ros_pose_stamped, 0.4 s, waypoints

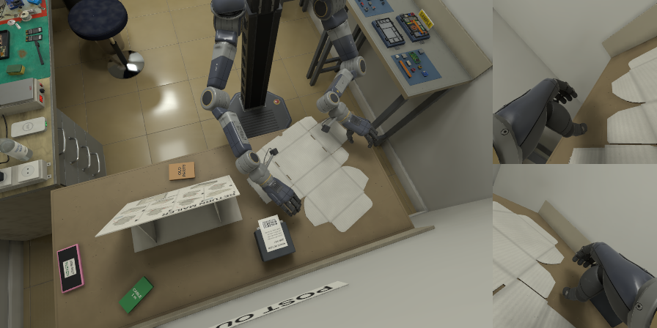R 774 -166 55, 42 28 -87, 72 48 50, 60, tips 15 9 124, 21 84 126, 4 84 125, -12 85 122, -28 87 109. L 619 216 57, 39 36 -85, -63 -56 -53, 60, tips 15 -9 125, 21 -84 125, 4 -84 125, -12 -85 122, -28 -87 110. Base. Camera 899 -409 983, -33 13 -94, 29 96 3
right_pose: {position: {x: 0.7740, y: -0.1662, z: 0.0554}, orientation: {x: 0.456, y: 0.851, z: 0.228, w: 0.123}}
right_gripper: {position: 0.0598}
right_thumb: {thumb_x: 0.0146, thumb_y: 0.0095, thumb_z: 0.1243}
right_index: {index_x: 0.0210, index_y: 0.0843, index_z: 0.1255}
right_middle: {middle_x: 0.0041, middle_y: 0.0843, middle_z: 0.1254}
right_ring: {ring_x: -0.0124, ring_y: 0.0853, ring_z: 0.1217}
right_little: {little_x: -0.0277, little_y: 0.0869, little_z: 0.1093}
left_pose: {position: {x: 0.6185, y: 0.2164, z: 0.0568}, orientation: {x: -0.877, y: 0.393, z: -0.109, w: 0.252}}
left_gripper: {position: 0.0600}
left_thumb: {thumb_x: 0.0145, thumb_y: -0.0093, thumb_z: 0.1248}
left_index: {index_x: 0.0210, index_y: -0.0841, index_z: 0.1253}
left_middle: {middle_x: 0.0041, middle_y: -0.0845, middle_z: 0.1251}
left_ring: {ring_x: -0.0124, ring_y: -0.0849, ring_z: 0.1216}
left_little: {little_x: -0.0275, little_y: -0.0867, little_z: 0.1095}
base: {forward: 0.0000, left: 0.0000, turn_left: 0.000}

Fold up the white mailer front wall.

right_pose: {position: {x: 0.7732, y: -0.1667, z: 0.0293}, orientation: {x: 0.451, y: 0.855, z: 0.225, w: 0.124}}
right_gripper: {position: 0.0596}
right_thumb: {thumb_x: 0.0146, thumb_y: 0.0092, thumb_z: 0.1243}
right_index: {index_x: 0.0210, index_y: 0.0839, index_z: 0.1254}
right_ring: {ring_x: -0.0125, ring_y: 0.0855, ring_z: 0.1217}
right_little: {little_x: -0.0274, little_y: 0.0866, little_z: 0.1095}
left_pose: {position: {x: 0.6171, y: 0.2164, z: 0.0314}, orientation: {x: -0.877, y: 0.396, z: -0.112, w: 0.248}}
left_gripper: {position: 0.0604}
left_thumb: {thumb_x: 0.0147, thumb_y: -0.0090, thumb_z: 0.1248}
left_index: {index_x: 0.0209, index_y: -0.0848, index_z: 0.1258}
left_middle: {middle_x: 0.0041, middle_y: -0.0848, middle_z: 0.1254}
left_ring: {ring_x: -0.0125, ring_y: -0.0856, ring_z: 0.1216}
left_little: {little_x: -0.0275, little_y: -0.0866, little_z: 0.1095}
base: {forward: -0.0001, left: -0.0004, turn_left: 0.000}
